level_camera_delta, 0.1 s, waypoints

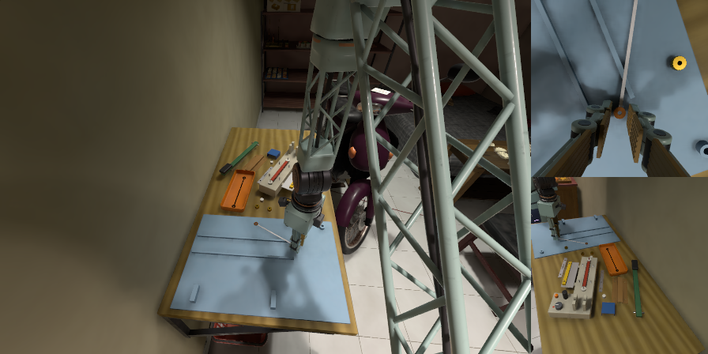R 121 718 412, 0 100 0, 57 0 82, 25. Camera 760, 0 68 74, 100 0 0

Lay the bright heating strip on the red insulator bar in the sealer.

R500500500500500500475
